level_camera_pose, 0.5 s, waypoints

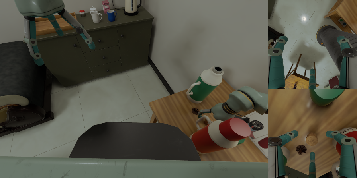R 416 610 217, 0 100 0, -84 0 -54, 87, tips 0 -52 146, 44 25 146, -44 26 146. L -209 205 305, 0 100 0, 100 0 -2, 142, tips 0 82 147, 71 -41 147, -71 -41 147. Base. Camera 655, 0 82 57, 100 0 0
R604653304500600500416500446087t500500500i500500500m500500500 L448551326500600500600500498142t500500500i500500500m500500500 B500500500

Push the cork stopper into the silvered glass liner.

R604654304500600500416500446048t500516500i480489500m520489500
